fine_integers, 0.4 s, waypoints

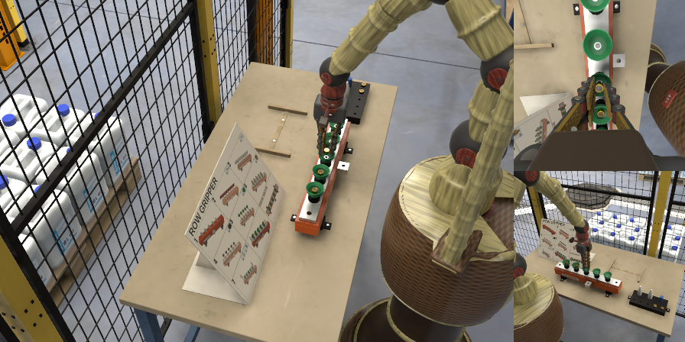R 444 -13 984, 1 0 -100, -94 -33 0, 15. Base. Camera -142 1054 2136, 44 -54 -72, -79 -61 -2
44374,-1262,98443,-25654,18112,-90,1549,0,0,0

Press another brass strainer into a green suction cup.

44341,-1322,97596,-25638,18112,-147,764,-1,3,0
